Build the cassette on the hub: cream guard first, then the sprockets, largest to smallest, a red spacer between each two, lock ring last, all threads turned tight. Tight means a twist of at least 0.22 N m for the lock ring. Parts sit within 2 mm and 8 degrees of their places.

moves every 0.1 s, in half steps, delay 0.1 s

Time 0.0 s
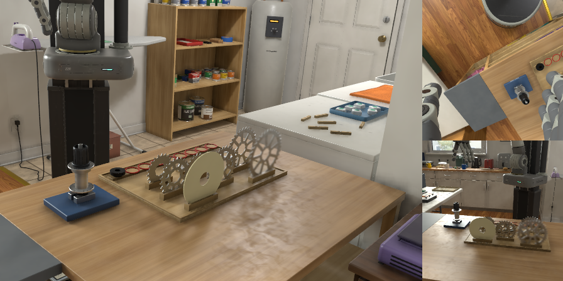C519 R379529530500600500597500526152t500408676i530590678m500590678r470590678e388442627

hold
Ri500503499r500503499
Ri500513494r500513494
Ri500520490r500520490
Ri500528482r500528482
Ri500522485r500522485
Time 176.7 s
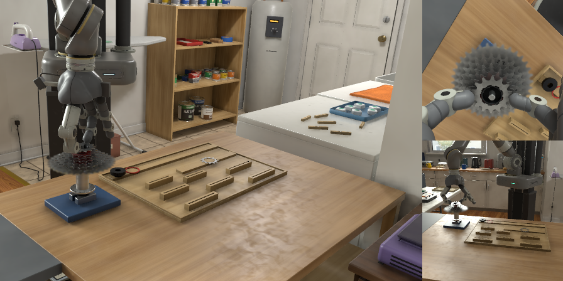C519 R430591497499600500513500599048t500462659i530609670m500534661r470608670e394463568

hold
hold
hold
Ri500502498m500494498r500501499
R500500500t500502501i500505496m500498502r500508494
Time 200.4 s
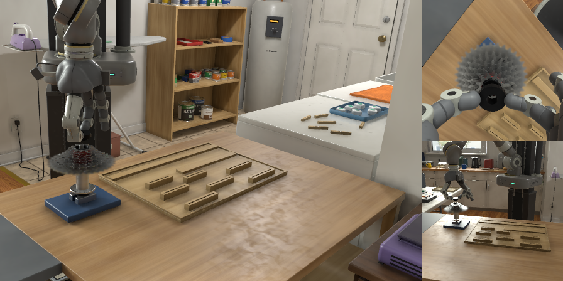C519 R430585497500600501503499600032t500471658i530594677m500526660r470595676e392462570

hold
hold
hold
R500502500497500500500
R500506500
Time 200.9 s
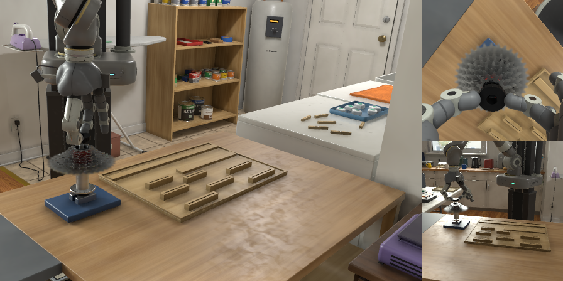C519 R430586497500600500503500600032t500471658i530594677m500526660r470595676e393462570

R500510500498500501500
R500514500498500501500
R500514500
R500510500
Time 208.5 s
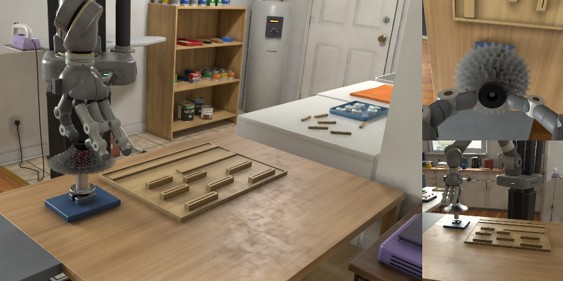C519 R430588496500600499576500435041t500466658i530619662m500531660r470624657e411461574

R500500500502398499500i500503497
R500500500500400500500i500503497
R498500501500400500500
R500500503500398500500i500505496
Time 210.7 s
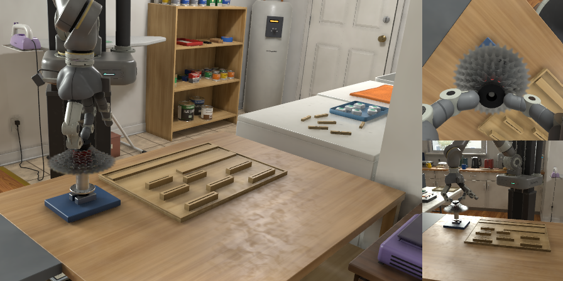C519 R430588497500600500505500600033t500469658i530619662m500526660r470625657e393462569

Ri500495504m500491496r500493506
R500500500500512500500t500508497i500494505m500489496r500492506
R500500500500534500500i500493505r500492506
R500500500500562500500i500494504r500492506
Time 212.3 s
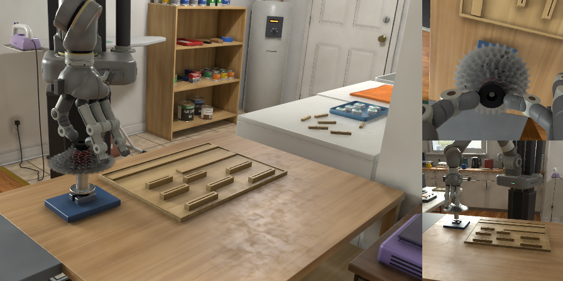C519 R431588496500600500578500437032t500470658i530602674m500526660r470598675e410461573

R498502501501602502500r500498501
R498502501500602500500e538504510
R498502501500602500500
R498502501500602500500
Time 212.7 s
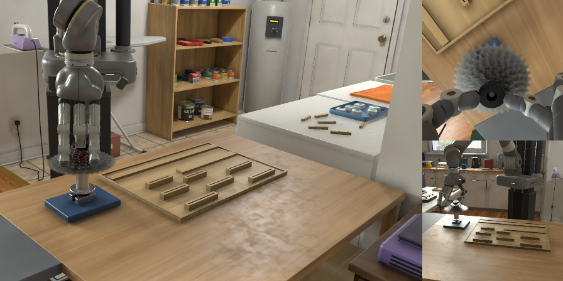C519 R430588496500600500511500401032t500470658i530602674m500526660r470595676e417461575

R498502501500602500500
R498502501501604502500
R498502501501602502500
R498502501500602500500
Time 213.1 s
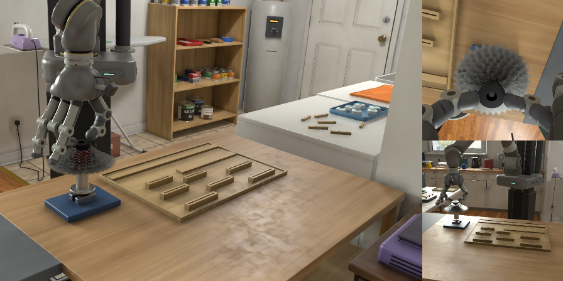C519 R430588496500600500437500422032t500470658i530602674m500526660r470595676e425463577

R500502503500602500500
R500502503500602500500
R500502503501602502500
R500502503501602502500
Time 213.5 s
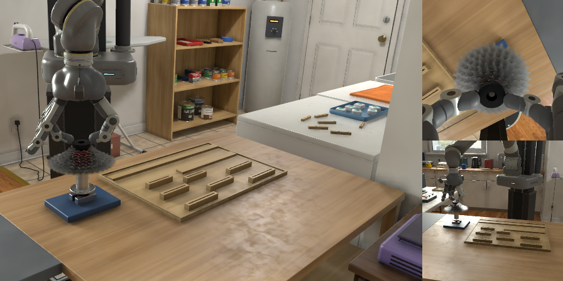C519 R430588496500600500401500489032t500470658i530602674m500526660r470595676e432465579

R500502503500602500500
R500502503500602500500
R500502503500604500500
R501502502501602502500
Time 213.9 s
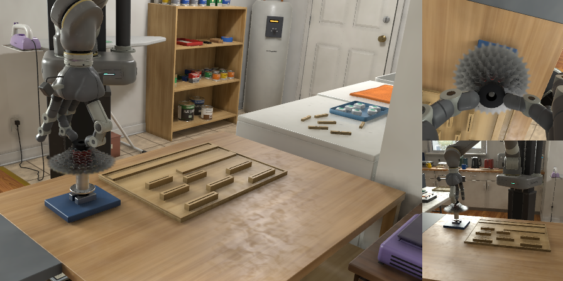C519 R430588497501600500422500563032t500470658i530602674m500525660r470595676e441469581

R501502502501602502500
R501502502500602500500
R500502500500602500500
R500502500501592502500
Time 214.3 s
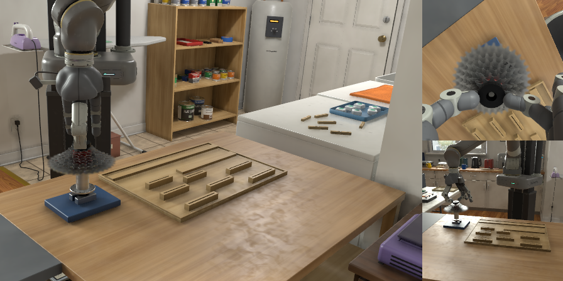C519 R430588497500600500489500599032t500469658i530602674m500525660r470595676e451476583

R500502500501572502500
R500502500500546500500
R500502500500520500500
hold
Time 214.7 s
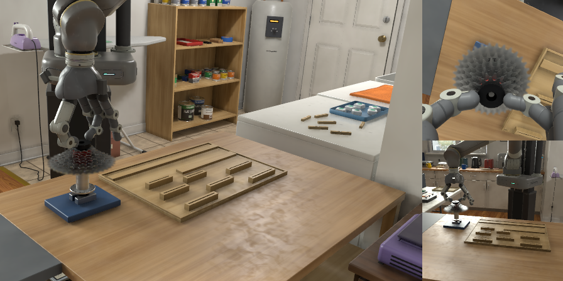C519 R431588497500600500543500590032t500470658i530602674m500525660r470595676e458482584

hold
Rt500506498i500505497m500492497
R498500501500494500500t500502499i500502499m500497499
R498502501500476500500t500499500i500501500m500501500
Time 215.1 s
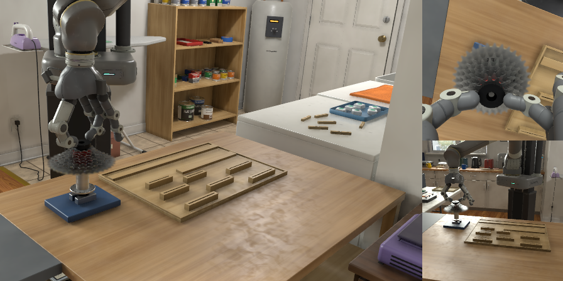C519 R431588497500600500545500589032t500470658i530602674m500525660r470595676e459483584

R498504501500452500500t500498500m500502500
R498504501500426500500t500496500m500504500
R497502500500406500500t500496500i500498501m500504500
R499500498500398500500t500498500i500507496m500504500r500510495
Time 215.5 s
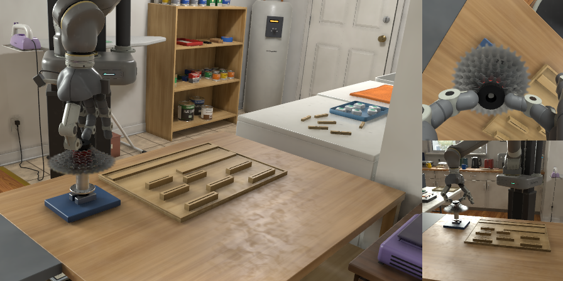C519 R430589497500600500503500600037t500467658i530602674m500528660r470595676e454479583

R499498498500398500500i500514491r500519490
R500498500500398500500i500517488r500523486
R500500500500398500500t500501500i500514490
R499500498500398500500i500509493
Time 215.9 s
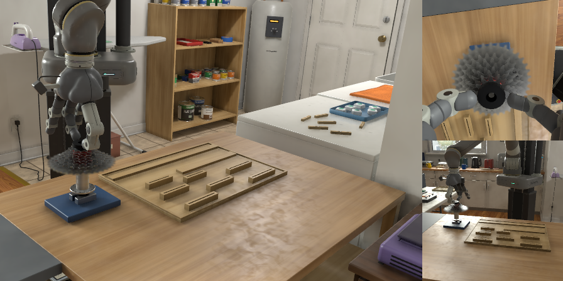C519 R430589497500600500431500573041t500466658i530616665m500531660r470615665e445471582

R499498498502398499500i500506494r500505496
R499498498502398499500i500504496
R499500498500398500500r500505496
R500500500500398500500r500505496
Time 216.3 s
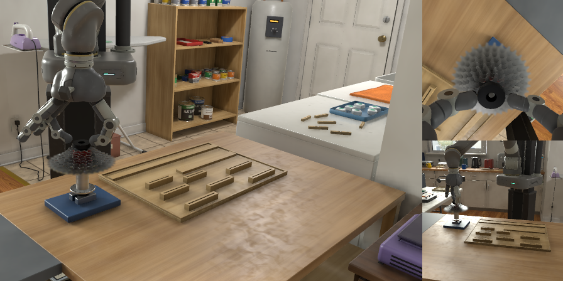C519 R430589496500600500400500502041t500467658i530623658m500531660r470619662e435466579

R500500500500398500500i500501499r500505496
R500498500500398497500
R500498500502398499500
R500500500500400500500
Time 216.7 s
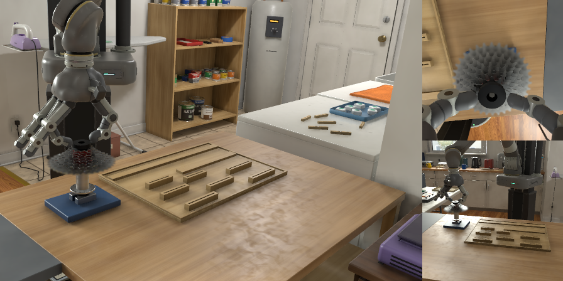C519 R430589496500600500428500431041t500467658i530624657m500531660r470624658e426463577

R502500499500400500500
R500500500500398500500
R500500500500398500500
R500500500502398499500
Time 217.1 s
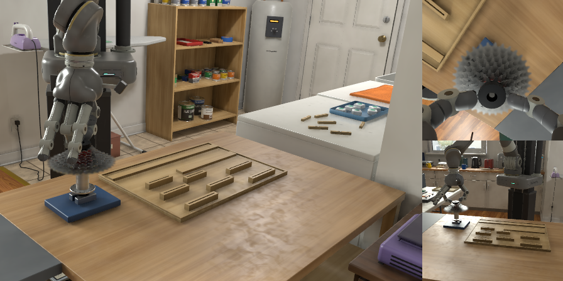C519 R430589496500600500498500400041t500467658i530624657m500531660r470625657e419461575

R503498500502398499500
R500498500500398500500
R500500500500400500500
R501500502500398500500
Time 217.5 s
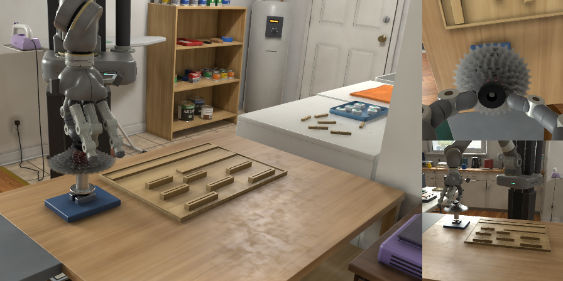C519 R430589496500600500569500428041t500467658i530624657m500531660r470625657e412461573

R501500502500398500500
R498500501500398500500e479502495
R498500501500398500500
R501500502500398500500
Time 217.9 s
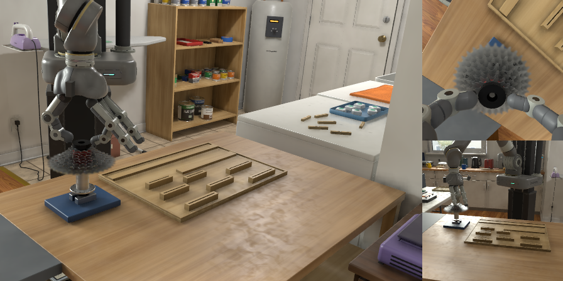C519 R430589496500600500600500498041t500467658i530624657m500531660r470625657e406461572

R498500501500400500500
R498500501500398500500
R500500500500398500500
R500500500500398500500
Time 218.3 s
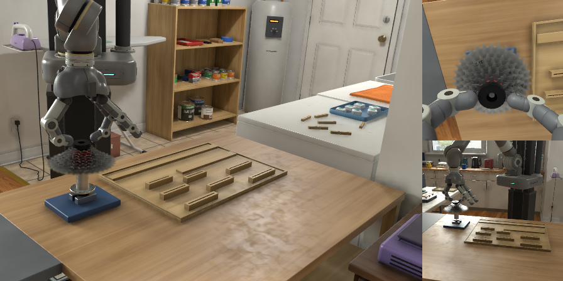C519 R430589497500600500579500562041t500467658i530624657m500531660r470625657e400461571

R498500501500402500500
R498500501500420500500
R500500500500440500500
R500500500500468500500
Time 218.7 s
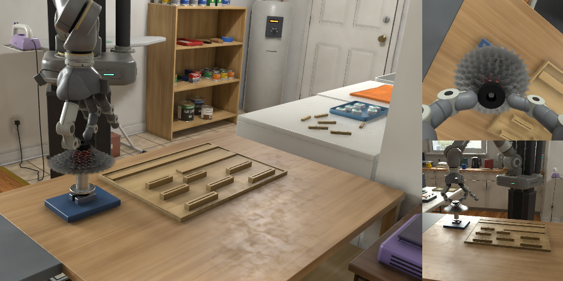C519 R430589497500600500514500599041t500467658i530624657m500531660r470625657e394462569

hold
R500500500500500500500
hold
Rt500505500m500496500
Rt500506500m500495500
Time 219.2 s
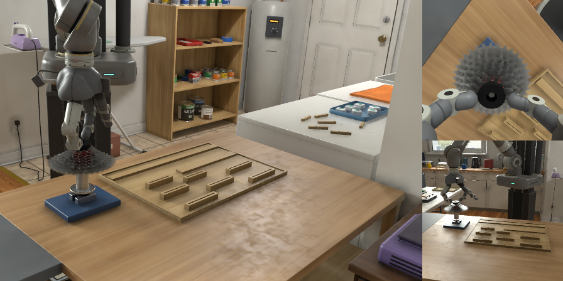C519 R430589497500600500504500600041t500467658i530624657m500531660r470625657e393463568

Rm500495500
Rt500504500m500495500
Rt500499499m500499499
Rt500501498i500497503m500496498r500497503
Rt500504497i500494505m500493496r500493506
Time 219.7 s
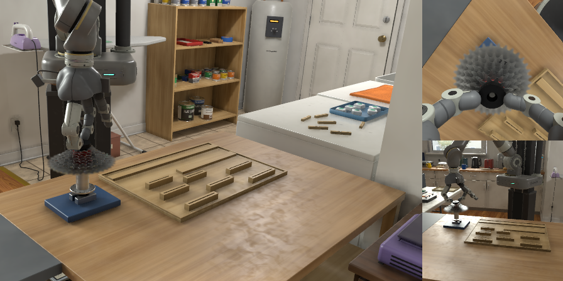C519 R430589497500600500505500600031t500471658i530624657m500525660r470625657e393463569

Ri500493506m500491496r500493506
R500498500500504500500t500507498i500492506m500490497r500492506
R500498500500524500500i500492506r500492506
R500500500500548500500i500492506m500490496r500492506
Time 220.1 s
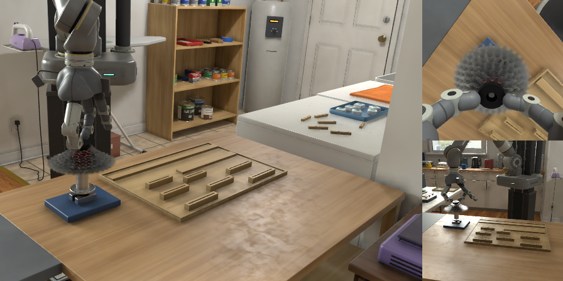C519 R430589497500600500506500600030t500471658i530618663m500524659r470617663e393463568

R500500500500574500500t500508497i500492505m500489496r500492505
R500500500500592500500i500492505r500492505
R500500500500600500500i500492505r500493504
R500500500500602500500i500492505r500492504
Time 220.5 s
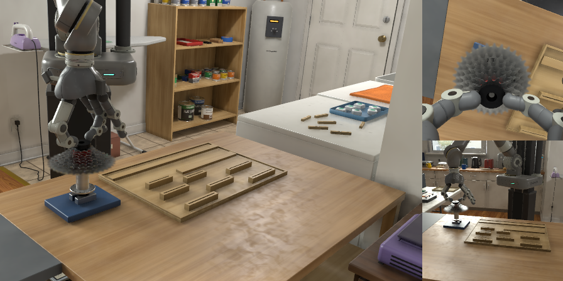C519 R430588497500600500555500584030t500471658i530608669m500524660r470607670e397462570

R500502500500604500500i500492504m500489495r500493504
R500502500500604500500i500493503r500494503
R500502500500602500500t500507497i500495502r500495502
R500502500500602500500i500496502
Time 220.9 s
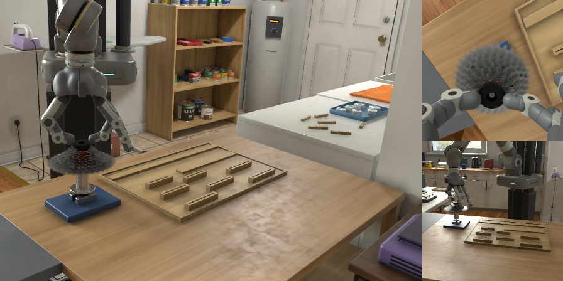C519 R431588497500600500598500520030t500471658i530598675m500524660r470599674e403461571

R499502498500602500500r500497501
R499502498500602500500
R499502498500602500500
R497502500500602500500
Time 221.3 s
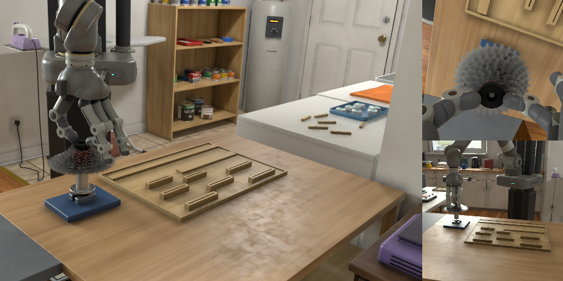C519 R431588496500600500589500454030t500471658i530595676m500524660r470595676e409461573

R497502500500602500500e537502508
R497502500500602500500
R498502501500602500500
R498502501500602500500
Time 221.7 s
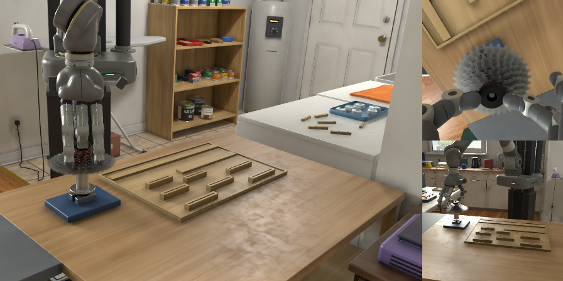C519 R430589496500600500521500402030t500471658i530594676m500524660r470595676e416461575

R498502501501602502500
R497502502501604502500
R497502502500604500500
R497502502500602500500
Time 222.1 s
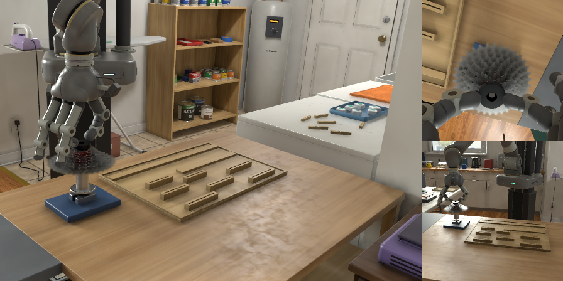C519 R430589496500600500445500417030t500471658i530594677m500524660r470595676e424462576

R498502504500602500500
R500502503500602500500
R500502503501602502500
R500502503501602502500
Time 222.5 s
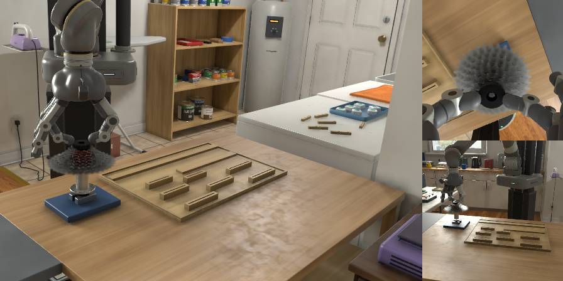C519 R430589496501600500402501480030t500471658i530594677m500524660r470595676e431464578

R500502503500602500500
R500502503500602500500
R500502503501602502500
R500502503501602502500
